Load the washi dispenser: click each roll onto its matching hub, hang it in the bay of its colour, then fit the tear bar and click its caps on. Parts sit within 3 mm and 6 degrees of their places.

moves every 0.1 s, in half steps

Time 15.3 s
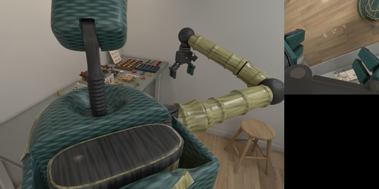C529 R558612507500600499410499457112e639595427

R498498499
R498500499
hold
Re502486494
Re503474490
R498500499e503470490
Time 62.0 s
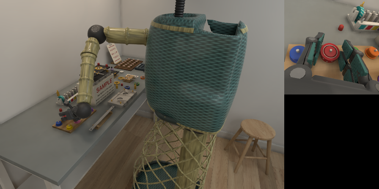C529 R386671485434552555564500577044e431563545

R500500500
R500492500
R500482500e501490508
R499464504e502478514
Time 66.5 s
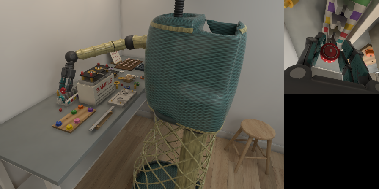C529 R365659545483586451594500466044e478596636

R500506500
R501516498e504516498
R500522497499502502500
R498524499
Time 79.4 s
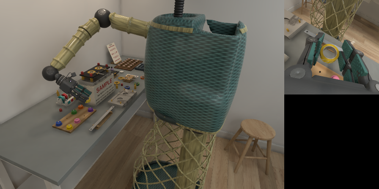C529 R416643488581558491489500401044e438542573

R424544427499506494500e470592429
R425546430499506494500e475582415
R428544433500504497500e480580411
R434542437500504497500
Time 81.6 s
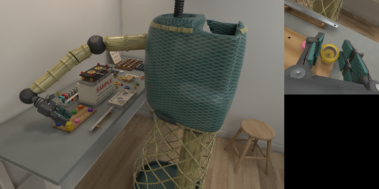C529 R395663463584553486483500401044e431576538

R515532493
R504528498e501526498
R500526500
R503526500
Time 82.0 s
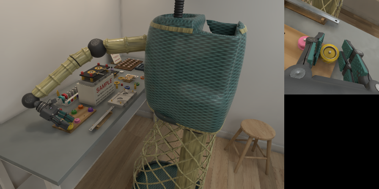C529 R396670462584553486483500401044e431581538

R506526499
R508526499
R510526497
hold
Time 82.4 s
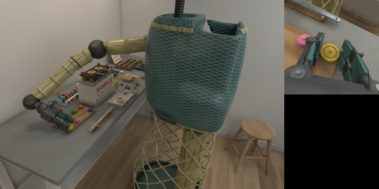C529 R397671462584553486483500401044e431583537

hold
R503510500
R501500498
R500494500
R500486500
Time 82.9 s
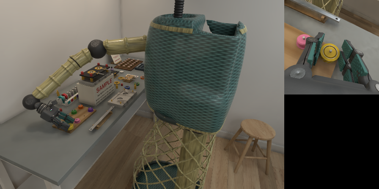C529 R397671462584553486483500401044e431582537

R500472500500498503500
R499462504501494506500
R497456510502488511500
R497454515500484517500e496436512
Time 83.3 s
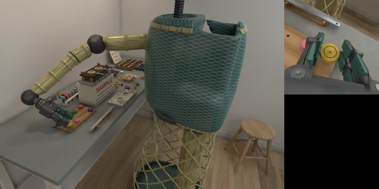C529 R396664463581557490488500401044e431574539

R494454522501480523500e499432519
R489456532501476526500e503422517
R486460537500474524500e507420515
R484466543498474526500e508424523
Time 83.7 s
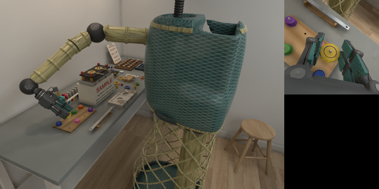C529 R394654470570571503505500400044e431557542

R482474549497474528500e510432534
R480480555496476526500
R478488558496476526500
R476492560493474527500
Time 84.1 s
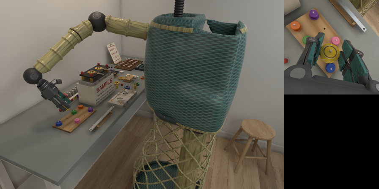C529 R390650482552584513524500403044e433543550

R475494561491474526500
R476496564491474526500e518460560
R476500564488474526500e520464564
R474500563488474526500e522468565
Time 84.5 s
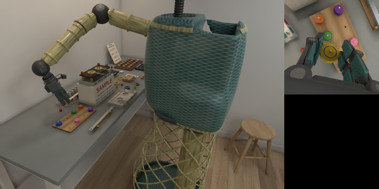C529 R384650496532594515543500410044e438534563

R477498562488474523500e524476572
R476498564485474524500e527480579
R475500566484476523500e529488583
R476502567484476523500
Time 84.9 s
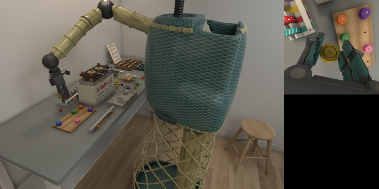C529 R379650510512599509560500420044e443529580

R477504565482476521500
R480502565480474520500
R482504566480474520500e543522601
R483506567479476519500
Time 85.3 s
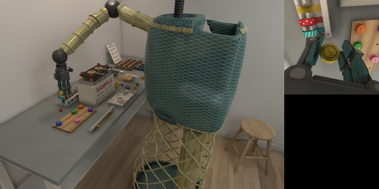C529 R374651524495600495575500433044e452531600

R485508568477478518500
R486508567475476517500
R488512563475476517500
R490514562474478516500e558582594
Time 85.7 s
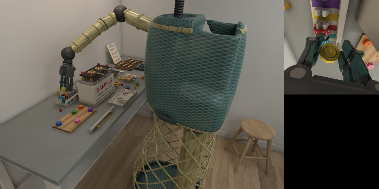C529 R371653539485596475585500448044e463542621

R489518559475478514500
R488522551476480512500
R489522539480484510500
R492520529484486508500
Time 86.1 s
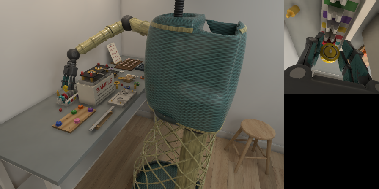C529 R369657550482588457592500461044e474560635

R494514518489490505500
R497512510493494502500
R498506503496498502500
hold
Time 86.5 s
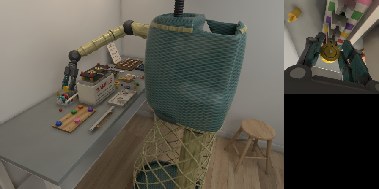C529 R368660553482585450594500466044e477567638

hold
hold
R500500500
R500506500
R500516500
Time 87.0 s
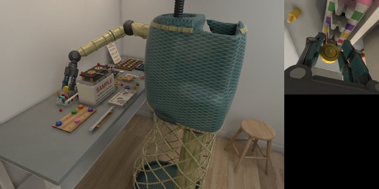C529 R368660553482585450594500466044e477568638

R500522500500502500500
R500524500
R500528500
R500532500
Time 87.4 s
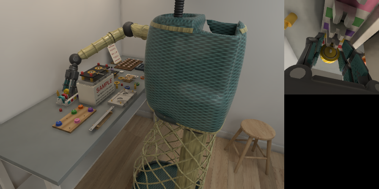C529 R368667553482585450594500465044e476570638

R500530500e497528498
R501526498
R501518498
hold
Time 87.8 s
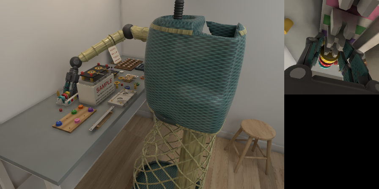C529 R368671553481585450594500465044e475575637

R501502498
hold
hold
R500502500501500498510
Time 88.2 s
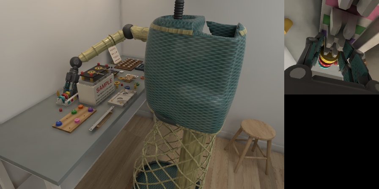C529 R368671553481585450594500465045e475575637

hold
R498500499500500500500
hold
R501494498
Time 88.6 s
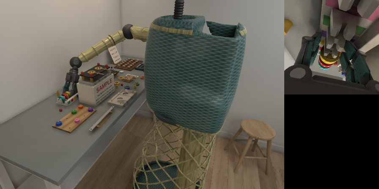C529 R368672553482585450594500465054e475575637

R501484498
R500472500
R500462500
R502454507
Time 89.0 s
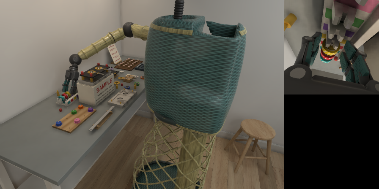C529 R368665553482585450594500465054e476571638

R509448521e521474518
R519456541503500500508e534476528
R527472562504500498500e538482530
R531488577508500496500e544482532
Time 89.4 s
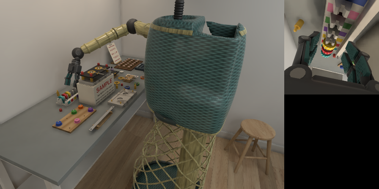C529 R373657564482586453594500465062e483565643

R534498586511498495500e540486529
R534498592511498495500e545484530
R538498597511500495500e549482531
R543502598512500494500e552486530
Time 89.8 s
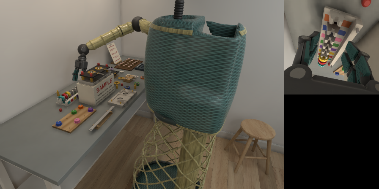C529 R381657585485590460594500465062e493562650

R541498599514500495500e547484527
R539498600514500495500e547482524
R540500598514500495500e548482523
R540500598514500495500e546488521
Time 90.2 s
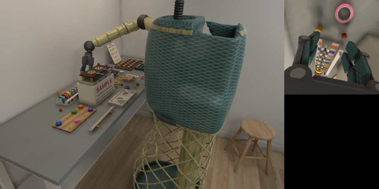C529 R390657607488594469594500465062e504559656

R540498601512500494500
R540500601512498494500
R539498600512498497500e544490517
R540500598514500495500e543496516
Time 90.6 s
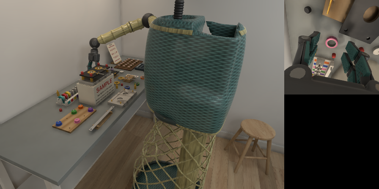C529 R399657629491597477594500466062e514556660

R541500599514500495500e539494514
R540500598514500495500e536492512
R539498600514500495500e536496512
R540498598514500495500
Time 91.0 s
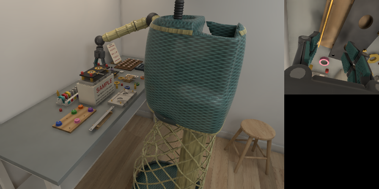C529 R408657652495599486594500466062e523556663

R540500598514500495500
R540502598512500497500e529498508
R539502600512500497500e529504508
R539508595511500495500e522506506
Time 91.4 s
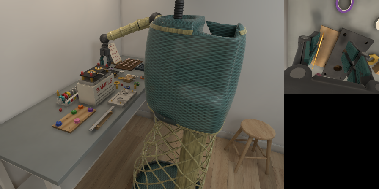C529 R417657674498600494594500466062e530555665

R537512589510500497500e518506506
R531516577510500497500e514512505
R524516562e505512504
R517516545504500498500e502508501
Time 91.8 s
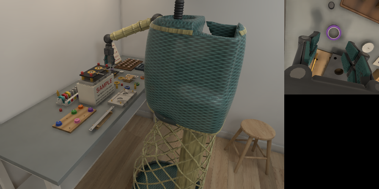C529 R424661690500600499594500466062e533558666

R512512528
R508510513
hold
hold
hold
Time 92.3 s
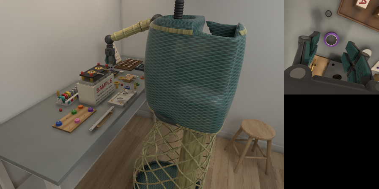C529 R425663693500600500594500466062e534559666

hold
hold
R498496499
hold
R500498497
